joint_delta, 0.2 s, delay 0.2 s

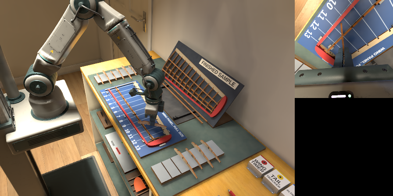R joints 19 32 -22 111 19 39 -14, 439 -283 83, 1 -1 -100, 63 78 0, 3. Torso joints 539. Base. Camera 65 -926 801, 37 69 -62, 89 -46 2

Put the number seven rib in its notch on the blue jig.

R413435571603429445409497 B500500500
